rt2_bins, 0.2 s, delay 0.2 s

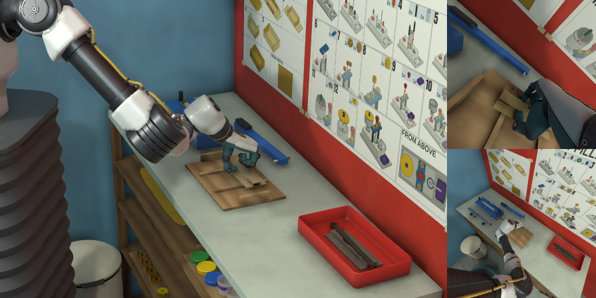R 326 -550 15, 2 -3 -100, 54 -84 4, 10, tips 18 29 106, 19 64 108, 6 44 66, -9 40 59, -21 40 53. Base. Camera -1344 -776 859, 90 15 -42, 16 -99 0

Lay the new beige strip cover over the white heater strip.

0 135 133 141 128 128 128 255 128 128 128 128 128 128 128 129 127 128 128 128 128 128 128 128 128 128
